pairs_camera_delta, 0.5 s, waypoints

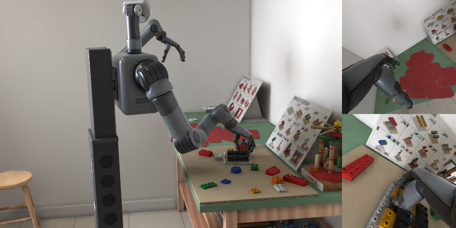R 352 175 1970, 5 97 23, 99 -3 -10, 25, tips 17 26 123, 25 68 124, 6 67 124, -14 43 56. L 13 -310 2332, 3 98 21, -96 9 -26, 96, tips 17 13 122, 29 -106 123, 6 -107 125, -18 -107 121. Base. Camera 629, -3 -98 -21

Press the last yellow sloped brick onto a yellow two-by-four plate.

R: position x=+0 y=+18 z=+4 rotation rx=-0.2 ry=-0.1 rz=+0.6 grip=-15 thumb thumb_x=+5 thumb_y=+39 thumb_z=-18 index index_x=-2 index_y=-19 index_z=-7 middle middle_x=+0 middle_y=-20 middle_z=-9 ring ring_x=+0 ring_y=+0 ring_z=+0 | L: position x=+2 y=+1 z=+1 rotation rx=+0.0 ry=+0.0 rz=+0.1 | base forward=+0 left=+0 turn_left=+0.0
